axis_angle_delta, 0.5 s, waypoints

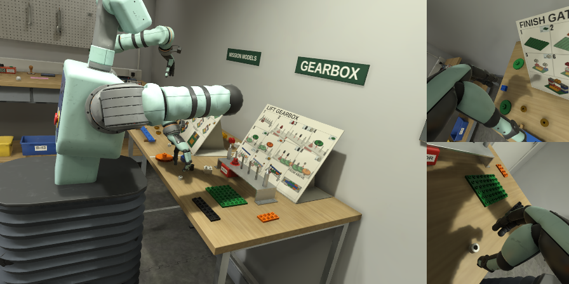R 321 -26 58, 0 0 -100, 26 -97 0, 46, tips 13 10 105, 20 69 106, 6 69 105. L 424 469 322, 0 0 -100, -57 -82 0, 81, tips 13 10 103, 18 -89 104, 3 -90 105. Base. Camera -63 -907 466, 47 83 -30, 88 -46 13

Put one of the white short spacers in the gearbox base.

right position: 0.4 0.0 -1.4; rotation: 0.77 0.51 0.38 0.1; gripper: 3.6; thumb: 0.0 0.5 0.0; index: 0.0 -0.5 0.0; middle: 0.0 -0.5 0.0
left position: 0.0 0.0 0.0; rotation: 0.97 -0.22 0.07 0.1
base: 0.0 0.0 0.0
